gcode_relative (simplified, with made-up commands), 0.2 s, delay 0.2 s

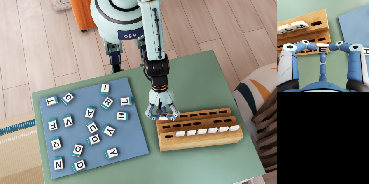R 558 3 116, 43 3 -90, -69 -63 -34, 29, tips 0 -26 133, 21 13 133, -14 9 130. Base. Camera 939 -200 1291, -39 10 -91, 26 97 0

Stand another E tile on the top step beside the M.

G91 G1 X26.3 Y-0.6 Z6.9 A-1.9 B-7.2 C0.2 S13.9
